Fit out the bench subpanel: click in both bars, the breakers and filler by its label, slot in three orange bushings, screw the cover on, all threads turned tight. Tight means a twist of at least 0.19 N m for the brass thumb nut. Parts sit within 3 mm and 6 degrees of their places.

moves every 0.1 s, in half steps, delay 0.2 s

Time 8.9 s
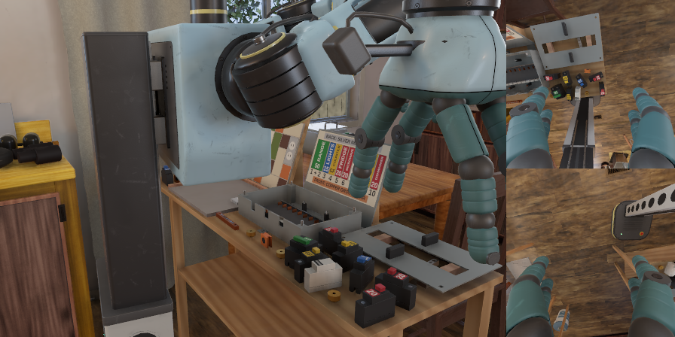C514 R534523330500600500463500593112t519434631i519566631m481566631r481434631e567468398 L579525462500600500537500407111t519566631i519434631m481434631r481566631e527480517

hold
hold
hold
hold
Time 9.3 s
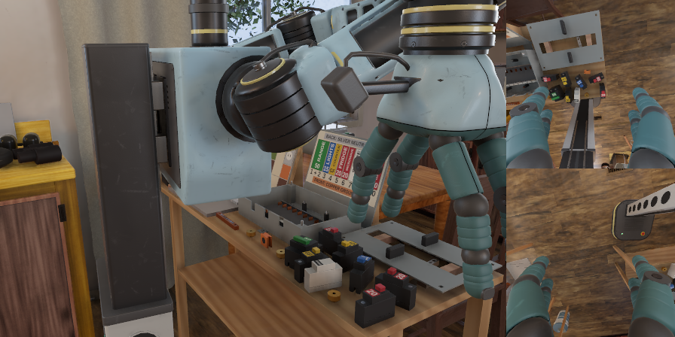C514 R534528330500600500463500593112t519434631i519566631m481566631r481434631e567475398 L579529462500600500537500407111t519566631i519434631m481434631r481566631e527486517

L487510517500492500500
R498500501 L474522533500480500500
L455542561500458500500
L438558586500438500500
L426570602500422500500
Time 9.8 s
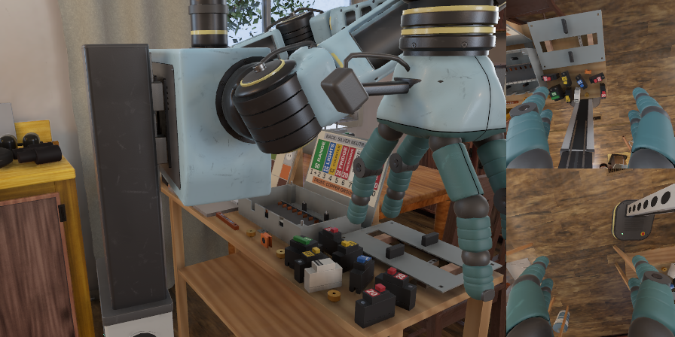C514 R534528329500600500463500593112t519434631i519566631m481566631r481434631e567476398 L578530464500600500541500409111t519566631i519434631m481434631r481566631e526487519

L417576611498412501500
L414578613498408501500
L414580613500408503500
L415580615500408503500e407526596
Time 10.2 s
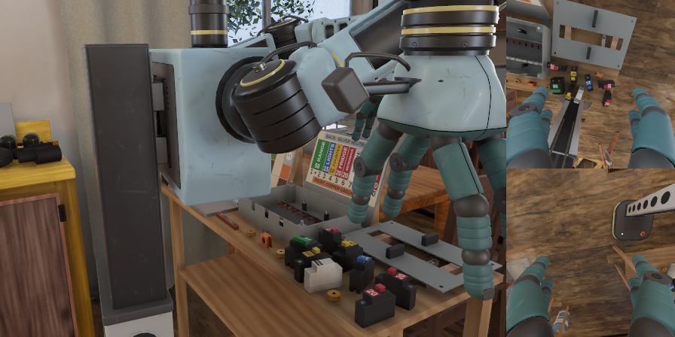C514 R534528330500600500463500593112t519434631i519566631m481566631r481434631e567476398 L566542480501600500576499435111t519566631i519434631m481434631r481566631e515491542

L415580615500408503500e398526588
L413580616500406503500
L413580616501406502500
L413580616501408502500
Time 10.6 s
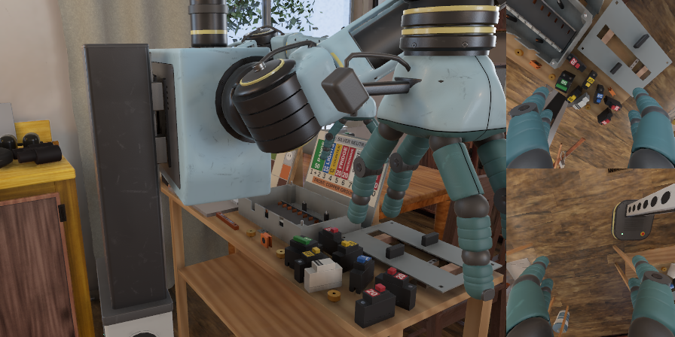C514 R534528330500600500463500593112t519434631i519566631m481566631r481434631e567476398 L555553496501600500596499474111t519566631i519434631m481434631r481566631e504494554

L414578613501408502500
L419576607501412502500
L425570598501420502500
L441554579501440502500
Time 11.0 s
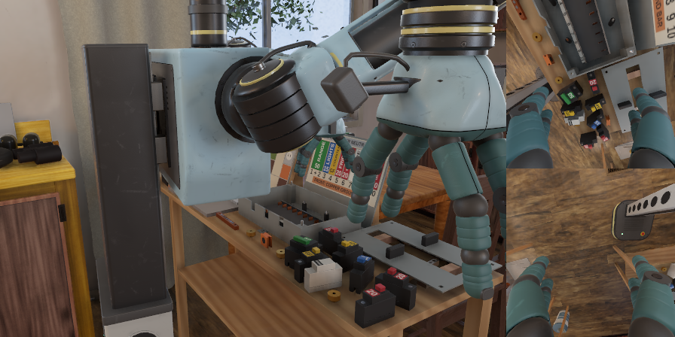C514 R534528330500600500463500593112t519434631i519566631m481566631r481434631e567476398 L542566515501600499597499524111t519566631i519434631m481434631r481566631e484501565

L458538555501460502500
L476520532
L488510514
hold
